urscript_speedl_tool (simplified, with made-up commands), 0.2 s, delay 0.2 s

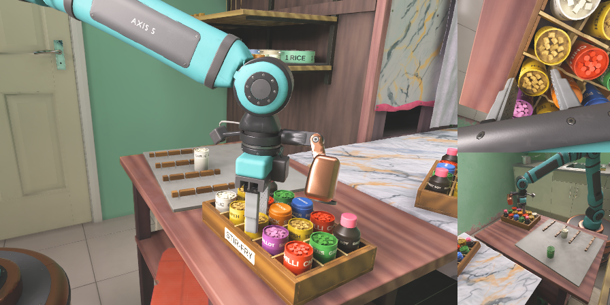R 55 278 508, -1 100 0, 37 0 93, 48. Camera 347, 1 31 95, 100 -2 0

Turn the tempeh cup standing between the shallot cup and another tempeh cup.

speedl(in_tool([0.002, 0.000, 0.001, 0.00, -0.03, -0.22]), a=5)
rq_move(128)
